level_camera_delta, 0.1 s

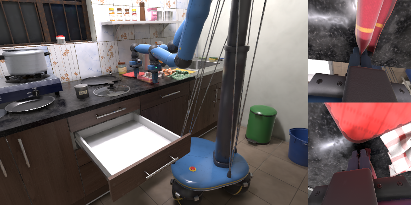R -162 353 1521, 0 100 0, 82 0 57, 6. L -5 354 1308, 0 100 0, 80 0 59, 6. Base. Camera 1182, -1 37 93, 100 4 0

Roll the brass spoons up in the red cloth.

R499496500500500500494 L500496499500500500501 B500500500
